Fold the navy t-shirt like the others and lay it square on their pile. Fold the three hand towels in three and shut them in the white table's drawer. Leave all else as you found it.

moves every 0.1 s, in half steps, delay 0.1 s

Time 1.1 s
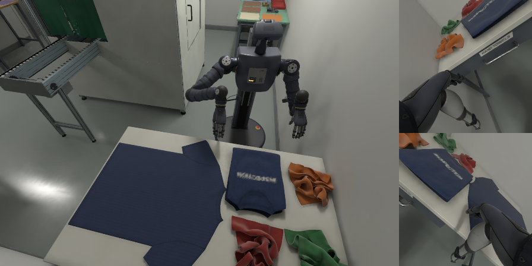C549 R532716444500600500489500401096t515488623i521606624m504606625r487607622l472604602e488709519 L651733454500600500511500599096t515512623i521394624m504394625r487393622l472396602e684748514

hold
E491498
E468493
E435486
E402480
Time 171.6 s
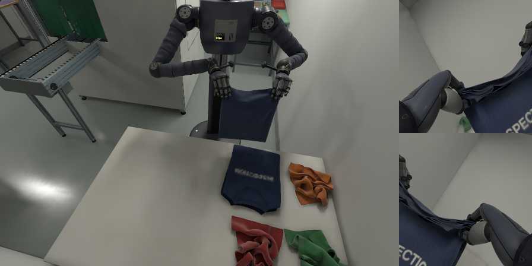C549 R533643432523563426507423437002t517536625i521554627m504552626r488545621l472549609e441646497 L586643428465563431517577562002t515466625i521449626m504448626r488453621l472412609e659649534

R538500491517508496500 L534502472517508496500
R538502489517508496500 L534502472517508496500
R534502491516510498500 L532500474515510496500
R531500492516510498500e554500473 L527498478515510496500
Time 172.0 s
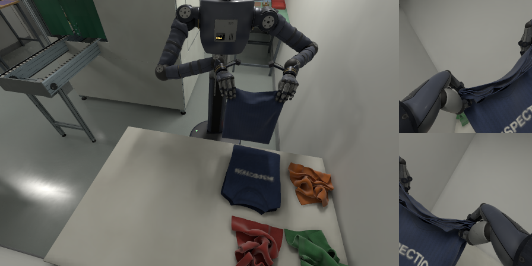C549 R540643430521570432501430429002t517536625i521554627m504552626r488545621l472549609e451648492 L592644423463571440522570568002t514466625i521450626m504448626r488453621l472412609e668634528

R531500494515510496500e554498475 L527498478517510496500
R533500492515510496500 L530500476516508498500
R534500491514508498500 L534500474514508498500m501511494
R531500492514508498500 L532502476515508496500
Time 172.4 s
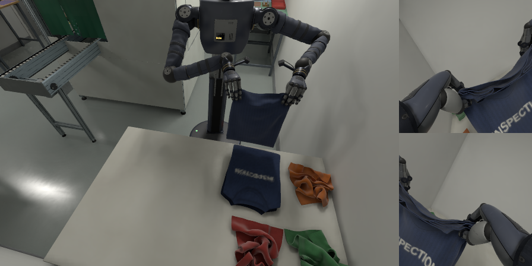C549 R546644429518577439494439421002t517536625i521554627m504552626r488545621l472549609e463648487 L598644418461578451529561574002t514466625i521450626m504448626r488453621l472412609e673617522

R531502494514508498500 L532500476515506496500e500472482
R529500494515508496500 L527500478514508498500e497488481
R529500492515508496500 L525500477514508498500
R532500490515508496500 L528498476515508496500
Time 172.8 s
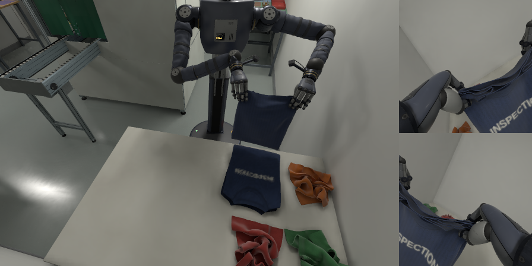C549 R553644427516583447489448416002t517536625i521554627m504552626r488545621l472549609e473648485 L605645413461584462534552579002t515466625i521450626m506448626r488453621l472412609e674610518

R525500493512508498500 L521500483512508498500
R512500498
L500498500
hold
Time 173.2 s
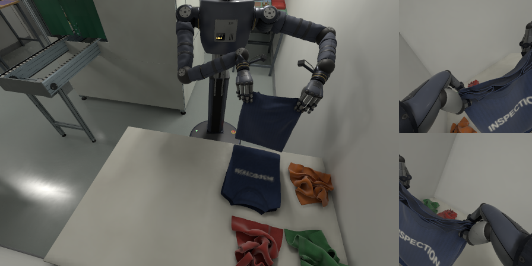C549 R558645426515587453484455412002t517536625i521554627m504552626r488545621l472549609e481647483 L609645409460587471538545581002t515466625i521450626m506449626r488453621l472412609e672611514

hold
hold
hold
R500500498
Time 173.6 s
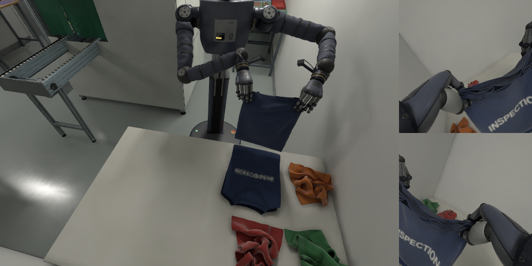C549 R558645426515587453483455412002t517536625i521554627m504552626r488545621l472549609e481647483 L609645410460587470538545581002t515466625i521450626m506449626r488453621l472412609e672611514

R498498500
hold
hold
hold
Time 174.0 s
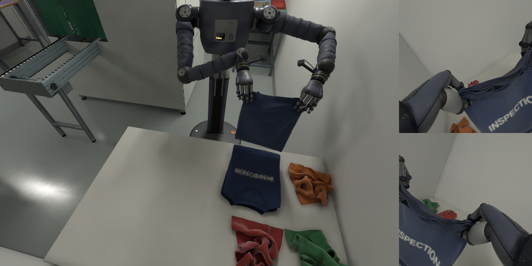C549 R558645426515587453483455412002t517536625i521554627m504552626r488545621l472549609e481647483 L609645410460587470538545581002t515466625i521450626m506449626r488453621l472412609e672611514

R500500500
hold
hold
hold
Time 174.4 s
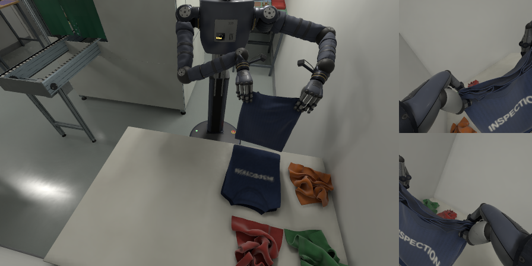C549 R558645426515587453483455412002t517536625i521554627m504552626r488545621l472549609e481647483 L609645410460587470538545581002t515466625i521450626m506449626r488453621l472412609e672611514

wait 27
R497506495502498500500 L498506498502498500500
R495512491504496499500 L499512496504498499500
R496516487504496499500 L497516495504498499500
R496516487504496499500 L497516494504496499500
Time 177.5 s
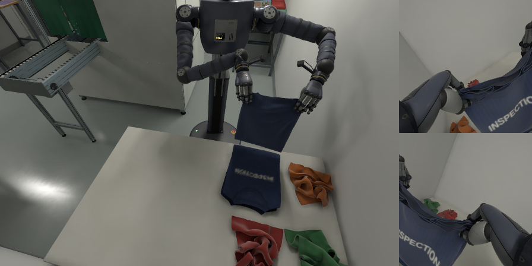C549 R557646425516587454485456411002t517536625i521554627m504552626r488545621l472549609e480647483 L609646409461587471538544582002t515466625i521450626m506449626r488453621l472412609e672612514

R495518489504496499500e488498500 L499518496504496499500
R495516489504496499500 L499516496504496499500
R495516489504498499500 L499516496504496499500
R495516489504498499500 L497514495504496499500
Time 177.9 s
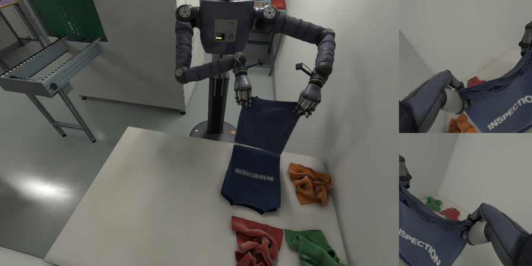C549 R557650422518589457487459410002t517536625i521554627m504552626r488545621l472549609e478647484 L608650408462589473536541584002t515466625i521450626m506449626r488453621l472412609e671613512

R495516489504496499500 L497516495504496499500
R495516489504496499500 L499516496505496497500
R496516487504496499500 L499516496505496497500
R495514489504496499500 L499514496504496499500
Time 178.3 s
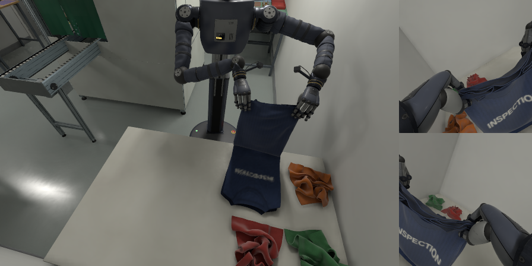C549 R556653420519590461489462408002t517536625i521554627m504552626r488545621l472549609e476648485 L608654407464590475534538586002t514466625i521450626m506449626r488453621l472412609e670614510

R497508494504498499500 L498510498
hold
hold
hold
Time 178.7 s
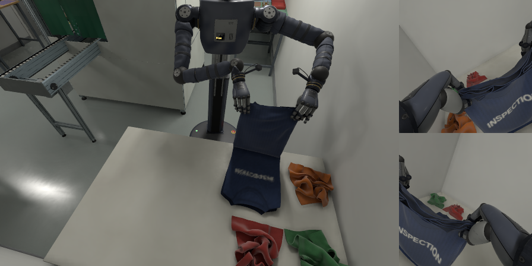C549 R556656418521591463490465407002t517536625i521554627m504552626r488545621l472549609e475648485 L608656406465590476532536588002t514466625i521450626m506449626r488453621l472412609e670615509

L500498500
hold
hold
R500498502
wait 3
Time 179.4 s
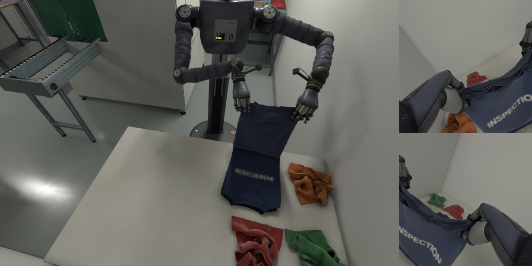C549 R556655419521591463490465407002t517536625i521554627m504552626r488545621l472549609e476648485 L608656406465591476532536588002t514466625i521450626m506449626r488453621l472412609e670615509

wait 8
R498506500 L500506500502502500500
R498512500502500500500 L500512500504502499500
R500514500504500499500 L498514500
R500512500 L498512498502500498500
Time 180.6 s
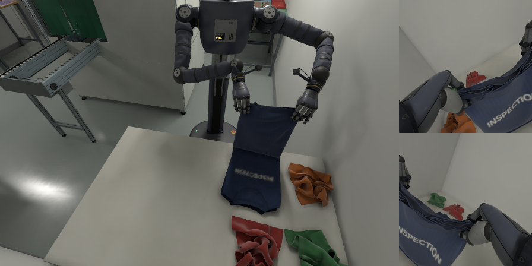C549 R556657419521591464490465407002t517536625i521554627m504552626r488545621l472549610e475649485 L608657406465591477533535588002t514466625i521450626m506449626r488453621l472412609e669615509

R500512500502502498500 L498512498504500501500
R498512500 L499512496504500501500
R498512498504502499500 L499512496502502498500
R497512495 L499512494502502498500
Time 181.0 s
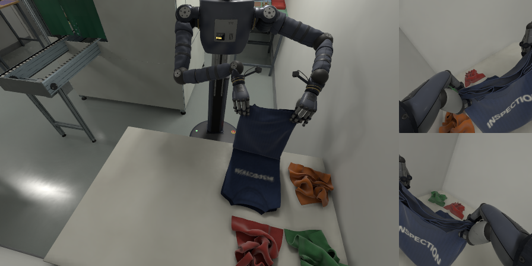C549 R556660418521591465489467406002t517536625i521554627m504552626r488545621l472549609e476650486 L608660406465591479533533588002t514466625i521450626m506449626r488453621l472412609e668617507

R497510492 L497510492
R495510489502502500500 L496510487504502499500
R495510489504502499500 L494508485
R496508487 L494508483
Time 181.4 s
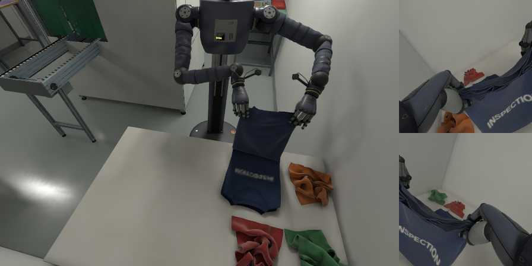C549 R555662417521592467488469406002t517536625i521554627m504552626r488545621l472549609e476650486 L607662404466592482535531589002t514466625i521450626m506449626r488453621l472412609e667618505

R494508485502502500500e497494494 L495508481502500498500
R494508483502502500500 L493508481e487504478
R492510483504502499500 L495510481502502500500
R492510483 L495512481504502501500
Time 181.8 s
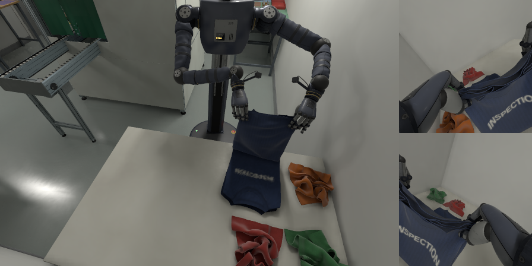C549 R554664414521593469487471405002t517536625i521554627m504552626r488545621l472549609e476649485 L606664400466593484536529589002t514466625i521450626m506449626r488453621l472412609e664620501

R494512483504502499500 L495512481504502499500
R494512483 L493512481504502499500
R494514483504500499500 L493514479504500499500
R492514483504502499500 L493514479504500499500
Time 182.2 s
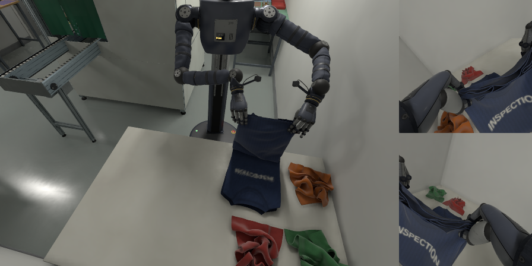C549 R553667410522593471485474405002t517536625i521554627m504552626r488545621l472549609e476649485 L605667396466593487537526589002t514467625i521450626m506449626r488453621l472412609e661622497

R493514481504502499500 L491514477505502497500
R493516479504502499500 L491514477
R491516477504500499500 L491516477504500499500
R491516477504500499500 L493518475504500499500
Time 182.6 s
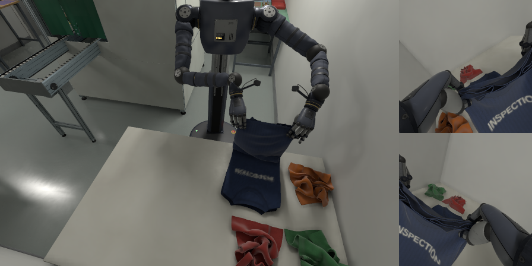C549 R552670406522594474484477404002t517536625i521554627m504552626r488545621l472549609e477648485 L603670391468594490538523590002t514467625i521450626m506449626r488453621l472412609e656624491

R491516477504502499500 L492518473504502499500
R491518477504502499500 L490516472504502499500
R491518475504502499500 L490518472504502499500
R491520475504502499500 L492518473504500499500
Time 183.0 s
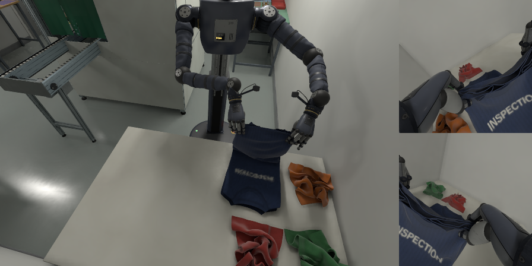C549 R550674401523594477483480403002t517536625i521554627m504552626r488545621l472549609e478647484 L601674385468595494539519590002t514467625i521450626m506449626r488453621l472412609e649626485

R491520475504502499500 L490520470504500499500
R491518475504502499500 L492518471504500499500
R494510483 L494512483
L499504494500500498500
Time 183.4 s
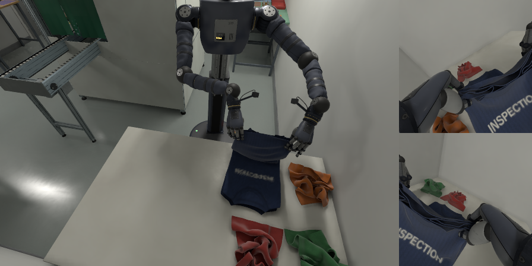C549 R548678395524595480482484403002t517536625i521554627m504552626r488545621l472549609e480646483 L599679379469595497540516590002t514467625i521450626m506449626r488453621l472412609e641628479

hold
hold
L500498502
hold
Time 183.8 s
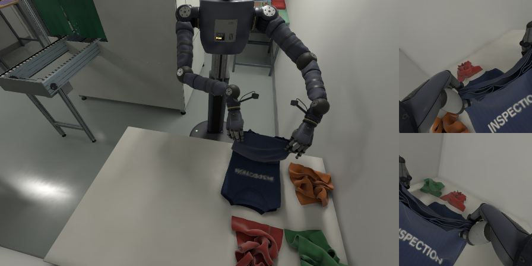C549 R548679395524595480482484403002t517536625i521554627m504552626r488545621l472549609e481646483 L599679379469595497540516590002t514467625i521450626m506449626r488453621l472412609e639628478

R498502500
R498502500
hold
hold
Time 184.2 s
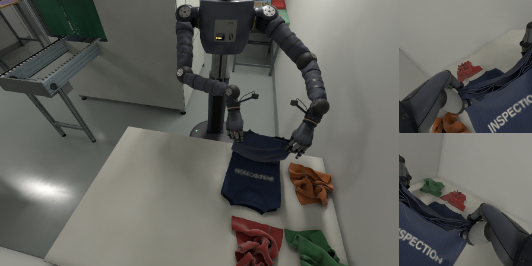C549 R548679395524595480482484403002t517536625i521554627m504552626r488545621l472549609e480646483 L599679379469595497540516590002t514467625i521450626m506449626r488453621l472412609e640628478

hold
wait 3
R500498502 L500498502
R499498506 L499498506 B502500500
R499500508 L501500508 B504500500
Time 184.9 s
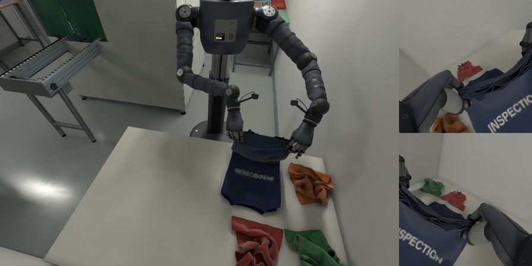C549 R548679395524595480482484403002t517536625i521554627m504552626r488545621l472549609e480646483 L599679379469595497540516590002t514467625i521450626m506449626r488453621l472412609e640628478

R501502510e492500501 L501500510 B505500500
R502500512 L500500512 B506500500
R500498514 L502500516 B508500500
R501500518 L501500520 B510500500
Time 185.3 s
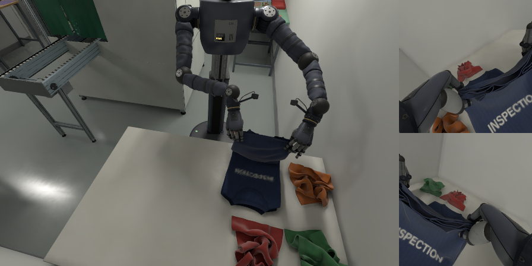C549 R548679395524595480482484403002t517536625i521554627m504552626r488545621l472549609e479646481 L599679379469595497540516590002t514467625i521450626m506449626r488453621l472412609e642628478

R501500522 L501500522 B511500500
R501500524 L501500522e524492515 B512500500
R501500524 L501500524 B513500500
R502500527 L502498529 B514500500
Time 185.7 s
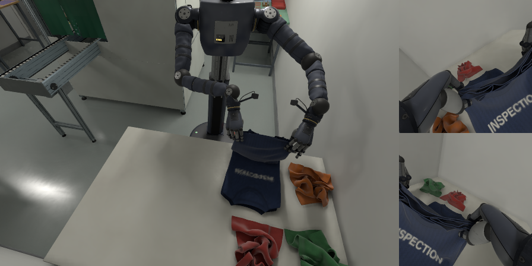C549 R548679395524595480482484403002t517536625i521554627m504552626r488545621l472549610e477649478 L599679379469595497540516590002t514467625i521450626m506449626r488453621l472412609e646628477

R502500531 L502500531 B514500500
R502500533 L502500531 B515500500
R502500533 L502498533 B516500500
R502500533 L504498533 B517500500
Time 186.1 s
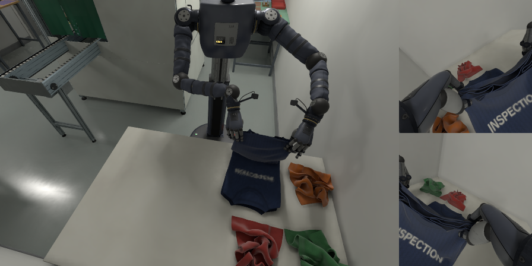C549 R548679395524595480482484403002t517536625i521554627m504552626r488545621l472549609e475651475 L599679379469595497540516590002t514467625i521450626m506449626r488453621l472412609e651627476

R504502533e489508509 L502502533 B517500500
R502500533 L501500535 B517500500
R501498535 L503500535 B517500500
R503498537 L503498535 B517500500
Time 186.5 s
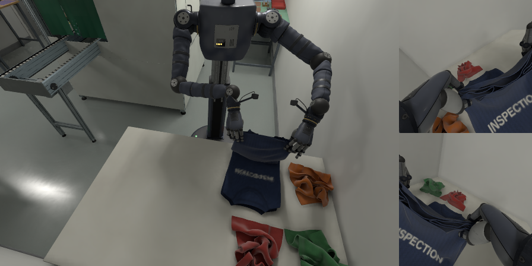C549 R548679395524595480482484403002t517536625i521554627m504552626r488545621l472549609e472653470 L599679379469595497540516590002t514467625i521450626m506449626r488453621l472412609e656625474

R503500535 L501498535 B517500500
R502500533 L501500535 B517500500
R502500531 L502502533 B516500500
R502500531502500500500 L502500529 B515500500
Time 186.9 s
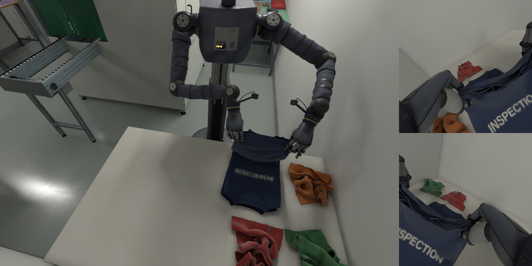C549 R548679395524595480482484403002t517536625i521554627m504552626r488545621l472549609e470656465 L599679379469595497540516590002t514467625i521450626m506449626r488453621l472412609e659624472

R502500531 L502498529 B514500500
R502498529 L502498529 B514500500
R500500526e493502505 L502498527 B513500500
R501500522 L501500522 B512500500
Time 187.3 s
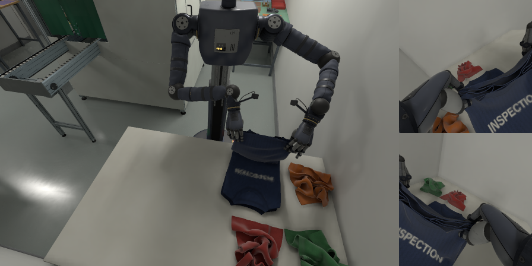C549 R548679395524595480482484403002t517536625i521554627m504552626r488545621l472549609e469658461 L599679379469595497540516590002t514467625i521450626m506449626r488453621l472412609e662622470

R501500518 L501500520 B510500500
R501500518 L499500520 B509500500
R500498516 L501498518 B507500500
R500498514 L500498514 B506500500
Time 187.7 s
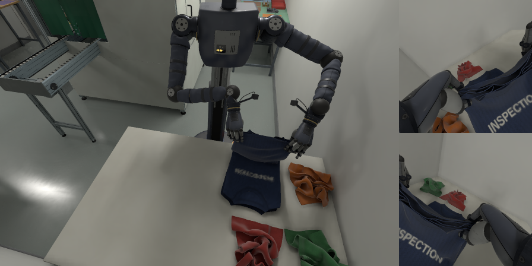C549 R548679394524595480482485403002t517536625i521554627m504552626r488545621l472549610e468659458 L599679379469595497540516590002t514467625i521450626m506449626r488453621l472412609e664621469

R501500510 L501498510 B505500500
R501500508
L500500502 B501500500
hold
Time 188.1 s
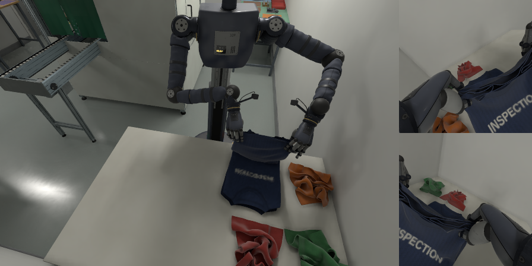C549 R548679395524595480482485403002t517536625i521554627m504552626r488545621l472549609e467659457 L599679379469595497540516590002t514467625i521450626m506449626r488453621l472412609e665620468

hold
hold
hold
hold
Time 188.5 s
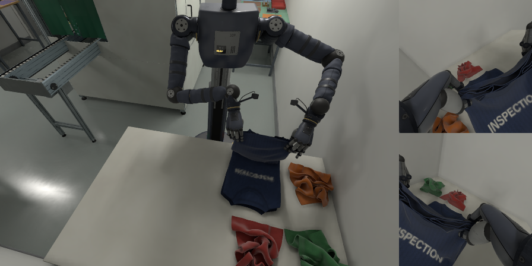C549 R548679395524595480482485403002t517536625i521554627m504552626r488545621l472549609e467659457 L599679379469595497540516590002t514467625i521450626m506449626r488453621l472412609e665620468

hold
Re500504498 Le502504500
R500498502e501510494 L500498502e502508502
Re503516490 L500496500e504514503
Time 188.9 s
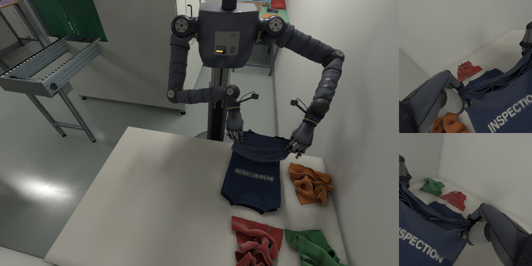C549 R548679395524595480482485403002t517536625i521554627m504552626r488545621l472549609e467660457 L599679379469595497540516590002t514467625i521450626m506449626r488453621l472412609e665620468

Re504520488 Le504518503
Re506524489 Le504522503
Re506526487 Le504524503
R500496500e508528485 Le504526503
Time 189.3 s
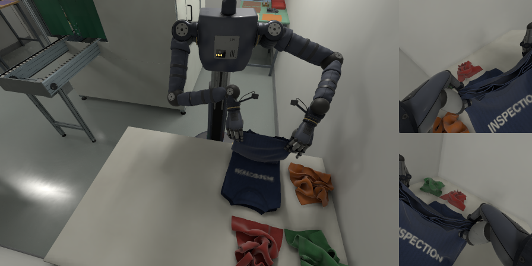C549 R548679395524595480482485403002t517536625i521554627m504552626r488545621l472549609e468664455 L599679379469595497540516590002t514467625i521450626m506449626r488453621l472412609e666624469

Re508528483 Le504526503
Re508526483 Le504528501
R500500500e508526483 Le504528501
Re508526485 Le502528500
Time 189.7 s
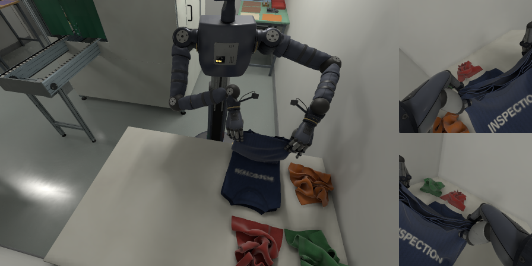C549 R548679395524595480482485403002t517536625i521554627m504552626r488545621l472549609e470670451 L599679379469595497540516590002t514467625i521450626m506449626r488453621l472412609e666630469

Re508522487 Le502526500
Re506518489 L500500502e502522500
Re505514491 Le502518500
R498502500e503512494 L500500500e500514500
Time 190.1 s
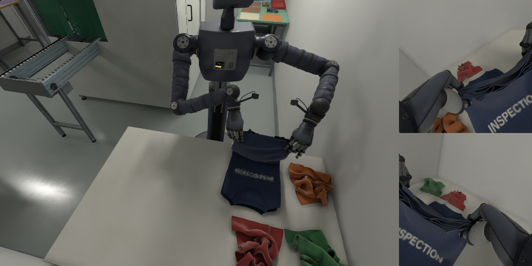C549 R548679395524595480482485403002t517536625i521554627m504552626r488545621l472549609e471674448 L599679379469595497540516590002t514467625i521450626m506449626r488453621l472412609e667635469

Re503508496
hold
hold
hold
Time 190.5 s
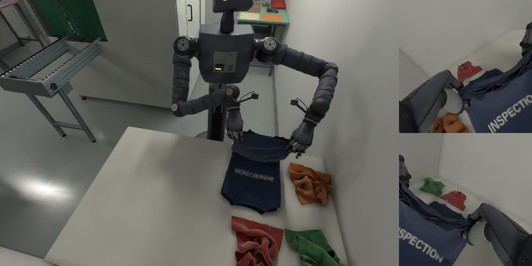C549 R548679395524595480482485403002t517536625i521554627m504552626r488545621l472549609e472676447 L599679379469595497540516590002t514467625i521450626m506449626r488453621l472412609e667637469

hold
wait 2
R497508492502500498500 L495510489502500498500
R493516481506500499500 L493518479506500499500
R491522475508500497500 L491522475508500499500
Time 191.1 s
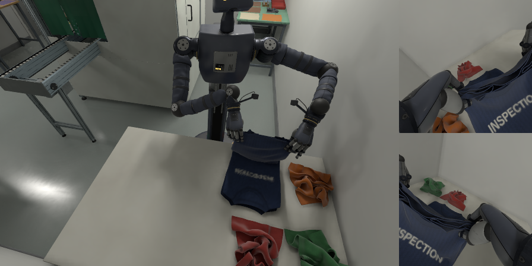C549 R548680394524595481482485403002t517536625i521554627m504552626r488545621l472549609e472676448 L599680378470595498540515590002t514467625i521450626m506449626r488454621l472412609e667638468

R491522475506500497500 L491522475506500497500
R491522477506502497500 L489522474506502497500
R491520477506502499500 L491520475506502497500
R491520477506500499500 L491520477506500497500
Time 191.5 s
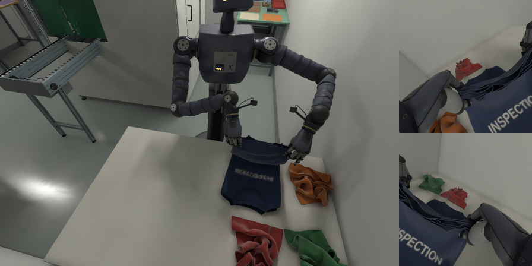C549 R546684389526596486481491402002t517536625i521554627m504552626r488545621l472549609e471677448 L597685373471596503541509591002t514467625i521450626m506449626r488453621l472412609e662641462

R491520475506500497500 L491520477506500497500
R491522477506500497500 L491522475506500499500
R491520477506500497500 L491520475506500499500
R491520477506500497500 L491520475506500497500
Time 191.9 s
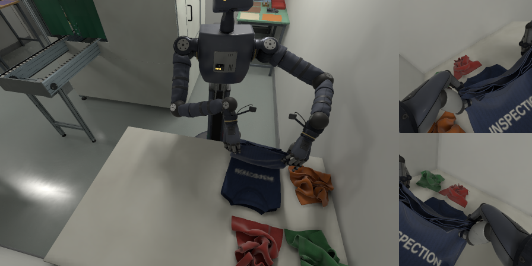C549 R544689384527596491481496402002t517536625i521554627m504552626r488545621l472549609e470677448 L595689368472596508541504591002t514467625i521450626m506449626r488454621l472412609e658644455

R491520475506502497500 L491520475506500497500
R491520477506502499500 L491522477506500497500
R493520477506500499500 L491522475506500499500
R493520477506500497500e499492494 L491520475506500499500
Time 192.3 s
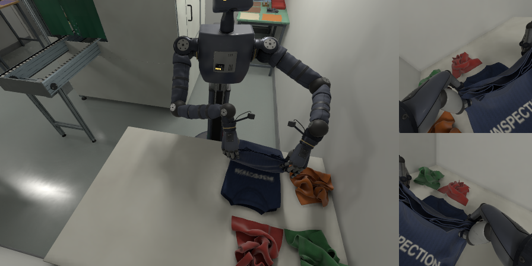C549 R543693379529596495480501402002t517536625i521554627m504552626r488545621l472549609e471677448 L593694363474596513541499591002t514467625i521450626m506449626r488453621l472412609e652647449

R493520477506500497500 L493518477506500497500
R494512485 L494512485
R497502495
hold
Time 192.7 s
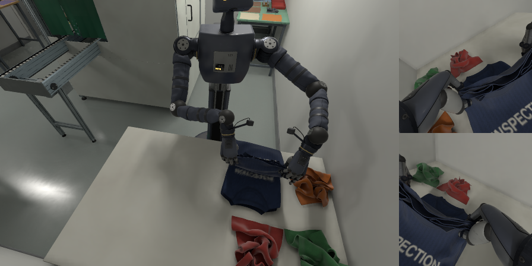C549 R541697375530595500481506402002t517536625i521554627m504552626r488545621l472549609e471675447 L592697358475595517541494591002t514467625i521450626m506449626r488453621l472412609e647648444

hold
hold
hold
L500500500
